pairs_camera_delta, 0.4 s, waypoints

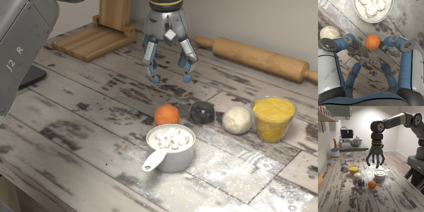R 18 -69 872, 4 84 55, -75 -34 57, 70, tips 0 -45 123, 38 0 123, 0 38 123, -38 0 123. Camera 552, -3 -85 -52

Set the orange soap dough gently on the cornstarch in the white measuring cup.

position x=-5 y=+27 z=+63 rotation rx=+1.2 ry=+0.2 rz=-0.4 grip=+14 thumb thumb_x=+0 thumb_y=-4 thumb_z=-1 index index_x=+10 index_y=+0 index_z=+0 middle middle_x=+0 middle_y=+10 middle_z=+0 ring ring_x=-10 ring_y=+0 ring_z=+0
